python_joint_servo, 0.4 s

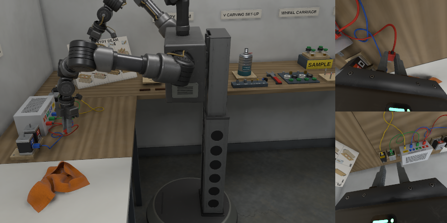R joints 139 22 -111 116 -68 11 -1, 534 -149 1180, 48 3 -88, -5 100 0, 31. L joints 110 21 -127 94 -60 8 35, 588 223 919, 13 6 -99, -80 60 -7, 18. Torso joints 715. Base. Camera 88 1452 1628, 3 -89 -45, -100 -2 -3
right.servo_j([2.427, 0.391, -1.944, 2.016, -1.190, 0.197, -0.012])
right.gripper.move(0.031)
left.servo_j([1.913, 0.368, -2.213, 1.647, -1.050, 0.134, 0.607])
left.gripper.move(0.018)
torso.move(0.715)
base.move(0.000, 0.000, 0.000)

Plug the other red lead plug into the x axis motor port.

right.servo_j([2.427, 0.390, -1.944, 2.016, -1.190, 0.196, -0.011])
left.servo_j([1.871, 0.409, -2.170, 1.624, -1.003, -0.050, -0.066])
left.gripper.move(0.000)
